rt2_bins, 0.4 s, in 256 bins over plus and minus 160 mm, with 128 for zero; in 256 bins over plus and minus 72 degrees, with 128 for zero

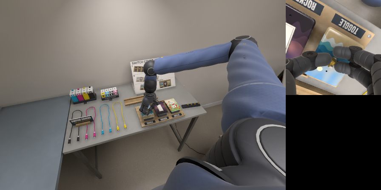R 591 -391 936, 1 1 -100, -18 98 1, 2, tips 0 -14 159, 15 8 159, -15 13 161. Base. Head -32 43. Camera 126 -52 1643, 62 -38 -69, -53 -85 0

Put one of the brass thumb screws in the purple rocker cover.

0 128 128 138 128 128 128 255 128 128 128 128 128 128 128 128 128 128 128 128 128 128
